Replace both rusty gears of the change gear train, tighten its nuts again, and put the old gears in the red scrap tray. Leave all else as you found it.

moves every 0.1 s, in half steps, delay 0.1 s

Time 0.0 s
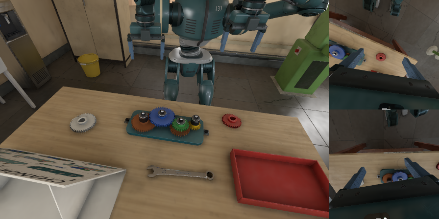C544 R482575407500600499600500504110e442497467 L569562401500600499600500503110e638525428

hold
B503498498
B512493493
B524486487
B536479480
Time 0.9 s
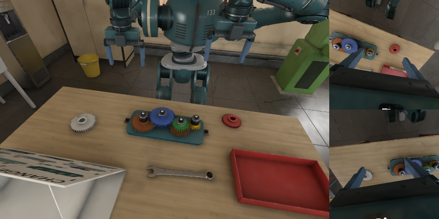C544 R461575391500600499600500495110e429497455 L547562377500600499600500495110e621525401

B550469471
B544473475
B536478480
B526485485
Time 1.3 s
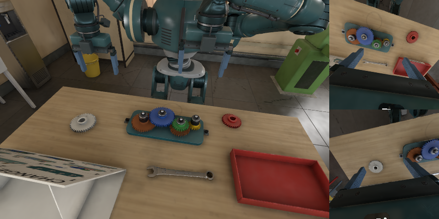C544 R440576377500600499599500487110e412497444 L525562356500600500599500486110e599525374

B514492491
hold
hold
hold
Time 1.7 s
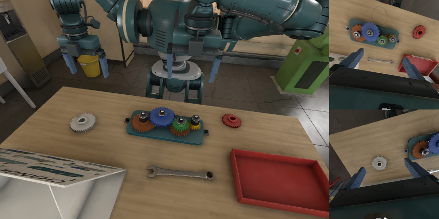C544 R435576374500600499599500485110e407497440 L519562352500600500599500484110e591525365

hold
hold
hold
hold
hold
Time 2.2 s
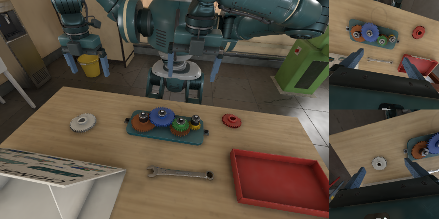C544 R435575374500600499599500485110e407497440 L519562352500600499599500484110e592525365

R494498501500502500500
R488494504497504500500
R479492505497506500500
R473490508497508500500
R464486509497510500500
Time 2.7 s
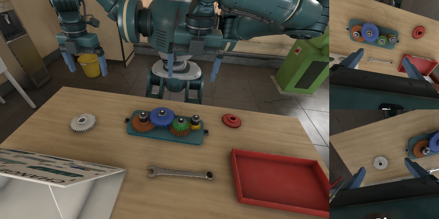C544 R432574375499600498598500482110e406497443 L519562352500600499599500484110e592525365

R458484515496512499500
R452484520494514498500e484514547
R450486523494516498500
R446488525496518499500
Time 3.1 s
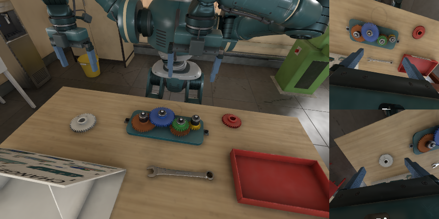C544 R424571378500600495596499474110e402500451 L519562352500600500599500484110e592525365

R446492528495518497500
R449496531496516495500
R453500533496516492500e473548552
R457506533496514492500e472556551
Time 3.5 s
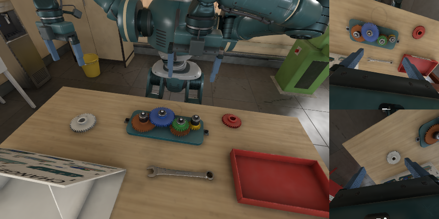C544 R411569385503600490592494460110e396509466 L519562352500600500599500484110e592525365

R463514532497512490500e473560545
R469520530498510489500e474564538
R478524524499508487500e473570528
R486528517501504488500e475570519
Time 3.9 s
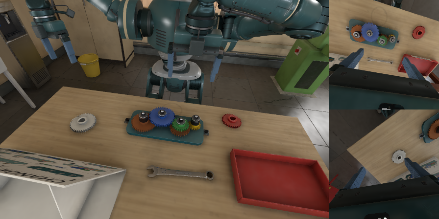C544 R404572391509599487587486453110e392519473 L519562352500600500599500484110e592525365

R495530511502502490500e475570507
R502530504502498490500e476572500
R508530499501494491500e479568485
R513530492502492494500e480566479
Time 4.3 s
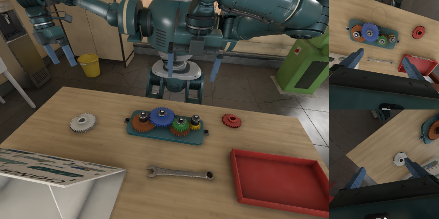C544 R403578394517598487585479452110e387534475 L519562352500600499599500484110e592524365

R519526487503488495500e481560467
R524520483502486497500e483552461
R525516478503486500500e486542454
R526512477503484502500e488532448
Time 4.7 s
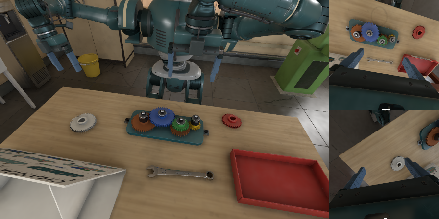C544 R406584391522597491588476458110e383547469 L519562352500600499599500484110e592525365

R523508477504484505500
R522502476503484510500
R522498476502484511500e495510448 Le502500501
R520494478502486511500e500500451
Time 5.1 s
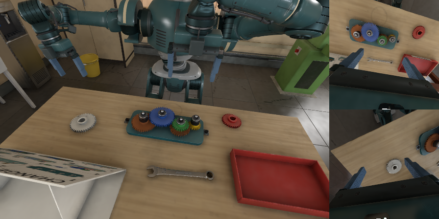C544 R412585386519598496593481470110e381553455 L519562352500600499599500484110e592525365

R518490478502486514500e502494452
R514490480502486514500e501490457 Le500496500
R509490484501488513500e503490468
R506488487499492512500e503490471
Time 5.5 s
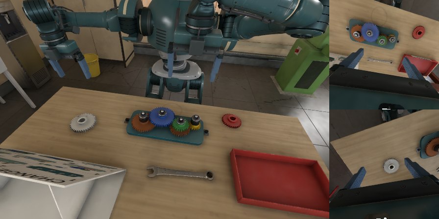C544 R415584381510600499597491479110e381551446 L519562352500600500599500484110e592524365

R508490489500494510500e503490475 Le499498502
R505492489501494508500e503490478
R503492492501496508500e503492482
R501494496501496506500e501492491
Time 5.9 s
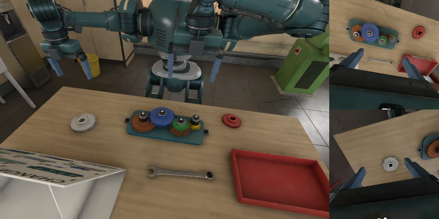C544 R416582379503600500599497483110e382550442 L519562352500600499599500484110e592524365

R501496498499498504500
hold
hold
hold
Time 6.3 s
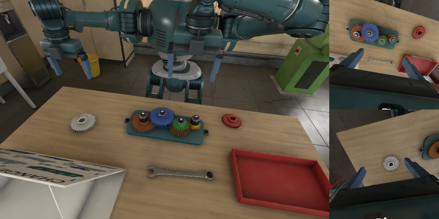C544 R417581379500600500599500485110e382549441 L519562352500600499599500484110e592524365

L488522504500510500460
L474548509500522500460
L458578515501542498460
L447598519500560500460
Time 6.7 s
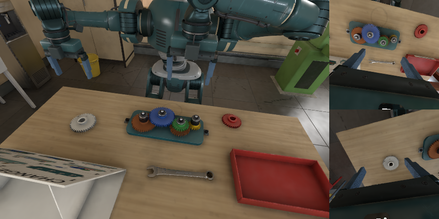C544 R417581379500600500599500485110e382549441 L516569353500600500596500473092e588528363

L442608520500568500460
L445604520500566500467
L454586517500554500500
L462570515502540501500
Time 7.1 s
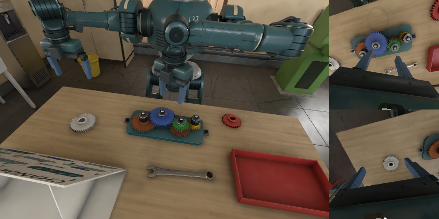C544 R417581379500600500599500485110e382549441 L505588357501600500577499436059e580538359

L474548509500526503500
L484530506499514502500
L492514501
L496506502
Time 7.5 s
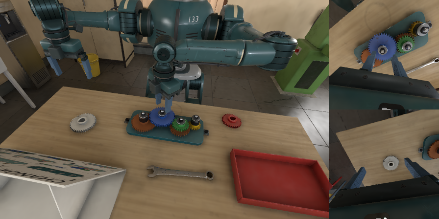C544 R417581379500600500599500485110e382549441 L499600359500600500561500421045e574544357

L500500500500500500500
L500500500
hold
hold
hold
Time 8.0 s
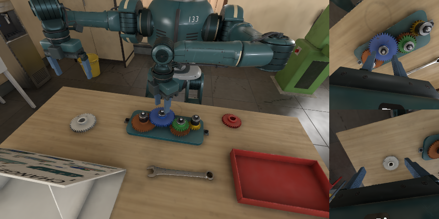C544 R417581379500600500599500485110e382549441 L499600359500600500561500420045e574544357

L500516503500532500483
L501530506500558500500
L502534504500546500500
L502526501
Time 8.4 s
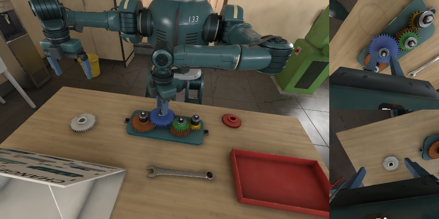C544 R417581379500600500599500485110e382549441 L499604360500600500539500408029e574547357

L500516500
L500506500500500500481
L500502500
hold
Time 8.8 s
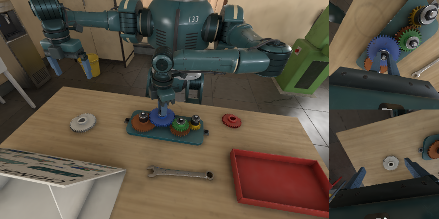C544 R417581379500600500599500485110e382549441 L499607360500600500536500407017e574549357

hold
L501500498500490500500
L501500498500452500500e497492500
L501500498500410500500
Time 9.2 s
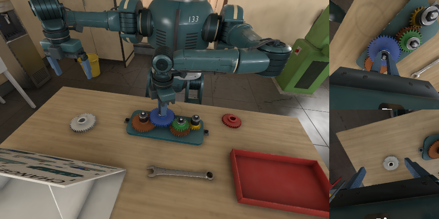C544 R417581379500600500599500485110e382549441 L499607360500600500541500409016e574549357

L501500498500388500500
L501500498500384500500
L501500498500386500500
L501500498500384500500
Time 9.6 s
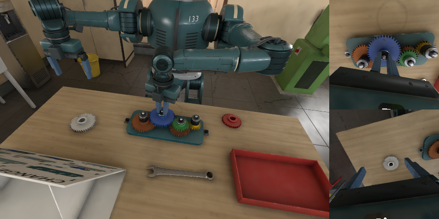C544 R417581379500600500599500485110e382549441 L499607360500600500594500465016e574547357

L501500498498386499500e494488501
L501500498500386497500
L500500500501386498500
L500500500500386500500
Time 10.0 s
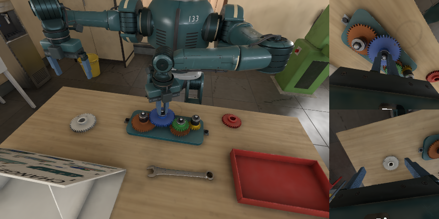C544 R417581379500600500599500485110e382548441 L499607360500600500583500555016e574546357

L498500499498386499500
L498500499500386497500e499486502
L500500497500386500500
L500500497500386500500
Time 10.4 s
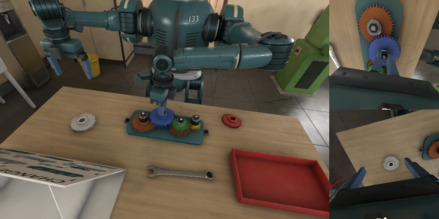C544 R417581379500600500599500485110e382549441 L499607360500600500515500599016e574544358

L500500497500386500500
L500500497500386500500
L500500497498386499500
L500500497498386499500e496484502
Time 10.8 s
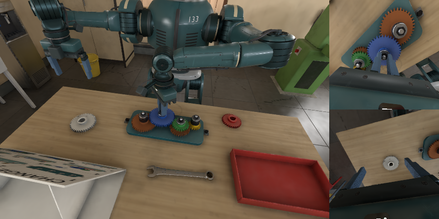C544 R417581379500600500599500485110e382549441 L499607360500600500446500584016e574543358

L500500497498384499500
L500500497498384499500
L500500497498386499500
L500500497498386499500
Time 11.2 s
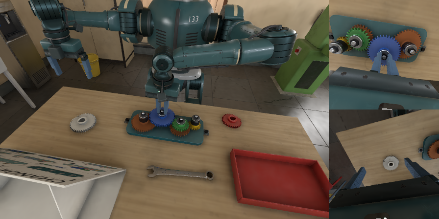C544 R417581379500600500599500485110e382549441 L499607360500600500400500506016e573540358

L500500497498386499500e495482504
L500500497498388499500
L500500497498386499500
L500500497500388500500
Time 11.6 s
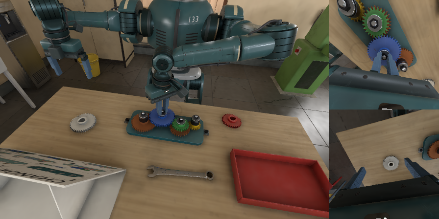C544 R417581379500600500599500485110e382549441 L499607360500600500422500438016e573537359

L500500497500410500500
L500500497500436500515
L500500497500466500509
L500500500
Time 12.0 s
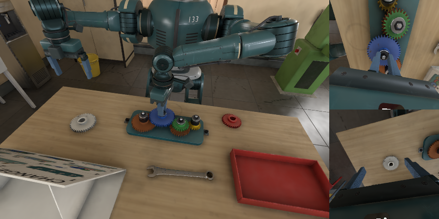C544 R417581379500600500599500485110e382549441 L499607360500600500470500405026e573535359

hold
L500500500500510500500
L500500500500548500500
L500500500500588500500
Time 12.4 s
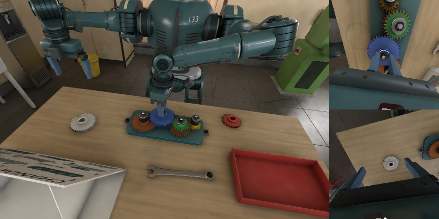C544 R417581379500600500599500485110e382549441 L499607360500600500465500406025e572535359

L500500500500608500500
L500500500500614500500e501506498
L500500500500614500500
L500500500500616500500
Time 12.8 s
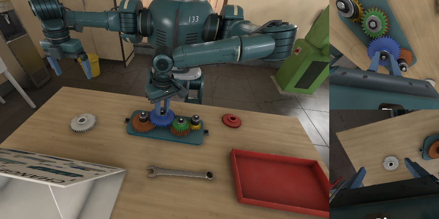C544 R417581378500600500599500485110e382549441 L499607360500600500410500457025e573537359

L500500500500616500500
L500500500500614500500
L500500500500614500500
L500500500502616501500
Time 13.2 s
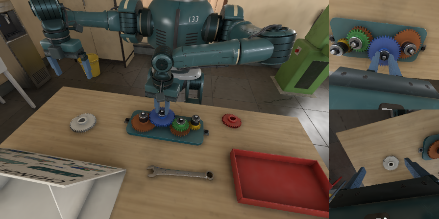C544 R417581379500600500599500485110e382549441 L499607360500600500408500539025e573540358

L500500500502614501500
L500500500500614500500
L500500500500614500500
L500500500500616500500e503504500
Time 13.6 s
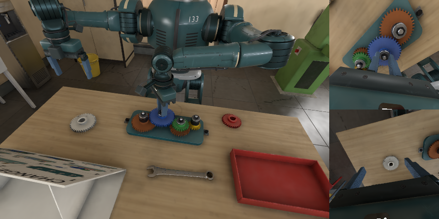C544 R417581379500600500599500485110e382549441 L499607360501600500467500594025e573543358

L500502500502614501500
L500500500502612501500
L500500500500612500500
L500500500500614500500
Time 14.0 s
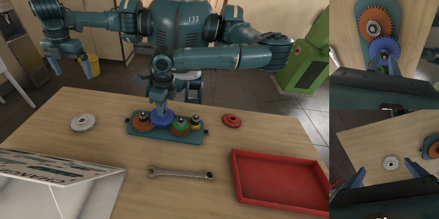C544 R417581379500600500599500485110e382549441 L499607360500600500548500588025e574544357

L500500500500616500500
L500500500502614501500
L500500500502616501500e503504500
L500500500500614500500
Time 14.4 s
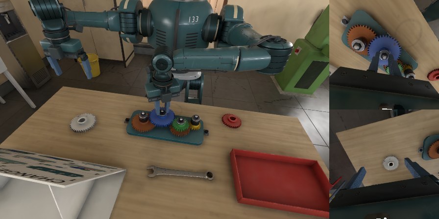C544 R417581379500600500599500485110e382549441 L499607360500600500597500524025e574546357

L500500500500614500500
L500500500500610500500
L500500500500594500500
L500500500500572500486
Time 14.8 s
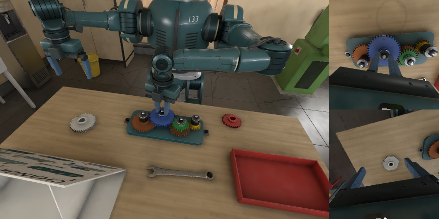C544 R417581379500600500599500485110e382549441 L499607360500600500584500446025e574547357

L500500500500540500500
L500500500
hold
hold
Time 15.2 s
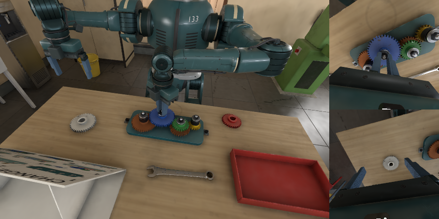C544 R417581379500600500599500485110e382549441 L499607360500600500568500427016e574548357

L503500500500500500494
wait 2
L503500500501452498500
L502500501501406498500e497492500
L502500501501386498500
L500500500500386500500
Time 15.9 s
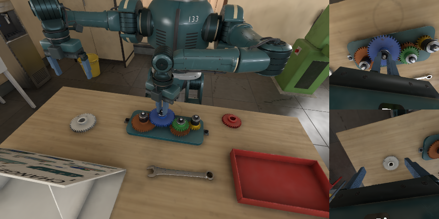C544 R417581378500600500599500485110e382549441 L499607360500600500593500462016e574547357

L500500500498386499500
L500500500498388499500e502488501
L500500500500386500500
L500500500500386500500
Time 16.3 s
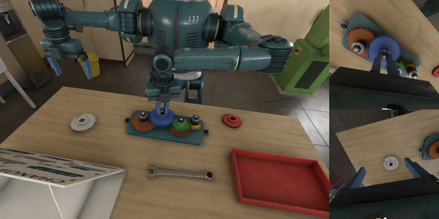C544 R417581379500600500599500485110e382549441 L499607360500600500590500543016e574545357

L500500500500386500500
L498500499500386500500
L498500499498384499500
L498500499498384499500e499486502
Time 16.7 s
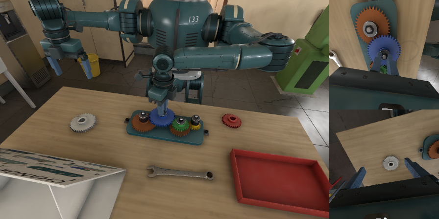C544 R417581379500600500599500485110e382549441 L499607360500600500528500596016e574544357

L498500499500386500500
L497500498500386500500
L497500498500386500500
L497500498498384499500
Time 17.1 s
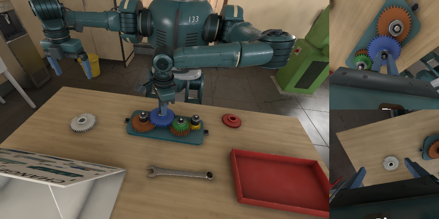C544 R417581379500600500599500485110e382549441 L499606360500600500449500586016e574542358

L498500496498384499500e496484502
L498500496498386499500
L498500496498386499500
L498500496498386499500
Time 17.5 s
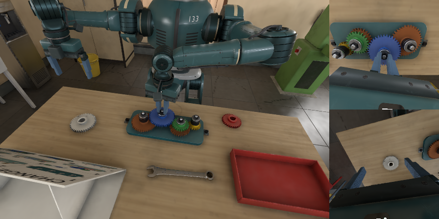C544 R417581379500600500599500485110e382549441 L499606360500600501404500529016e573540358

L500500497498384499500
L501500496498386499500
L501500496498388499500
L501500496498390499500e494478505
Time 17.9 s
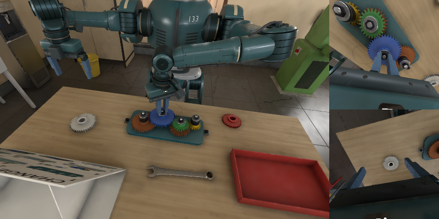C544 R417581379500600500599500485110e382549441 L499606360500600501414500448016e573538358

L501500496498406499500
L502500497498430499515
L502500497498460499508
L500500500
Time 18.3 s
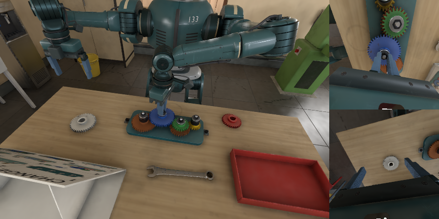C544 R417581379500600500599500485110e382549441 L499606360499600500465500406022e573534359

hold
L500500500501508498500
L500500500500546500500
L500500500500588500500
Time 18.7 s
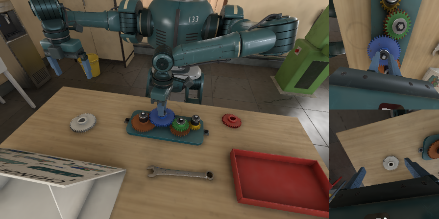C544 R417581379500600500599500485110e382549441 L499606360500600500466500406024e572535359

L500500500500610500500
L500502500500614500500
L500500500500614500500
L500500500502614501500
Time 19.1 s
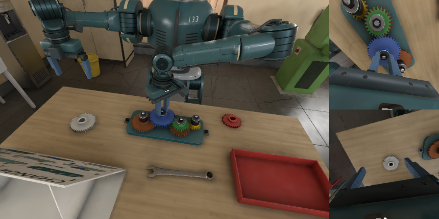C544 R417581379500600500599500485110e382549441 L499606360500600500409500458024e573538358

L500500500502614501500
L500500500500614500500
L500500500500614500500
L500500500500614500500e503502500
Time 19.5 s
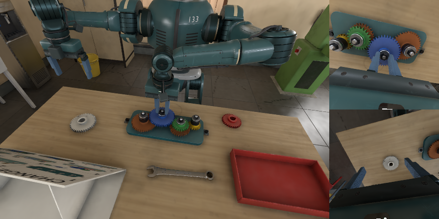C544 R417581379500600500599500485110e382549441 L499606360500600500404500529024e573541358

L501500498500616500500
L500500500500614500500
L500500500502612501500
L500502500502612501500
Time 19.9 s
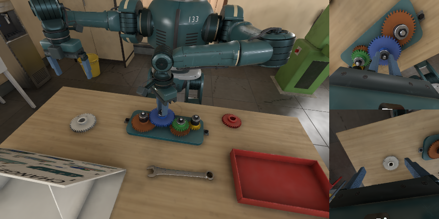C544 R417581379500600500599500485110e382549441 L499606360501600500458501591024e573542358

L500500500502614501500
L500500500500614500500
L500500500500614500500
L500500500500612500500
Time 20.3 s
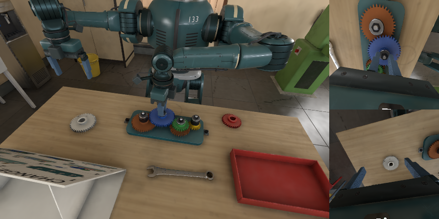C544 R417581379500600500599500485110e382549441 L499606360500600500539500592024e574545357

L500500500502614501500e500500500
L500500500502614501500
L500500500500614500500
L500500500500614500500
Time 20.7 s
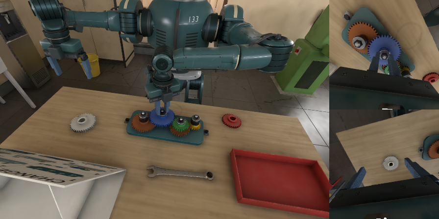C544 R417581379500600500599500485110e382549441 L499606360500600500594500533024e574545357

L500500500502614501500
L500500500502610501500
L500500500500592500500
L500500500500570500500
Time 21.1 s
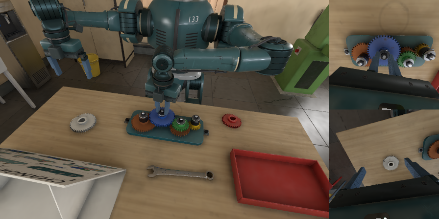C544 R417581379500600500599500485110e382549441 L499606360500600500584500446024e574548357

L500500500500540500500
hold
hold
L499502502500500500487
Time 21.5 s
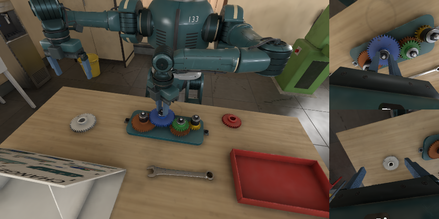C544 R417581379500600500599500485110e382549441 L499606360500600500569500427024e574548357

hold
L500500500
hold
hold
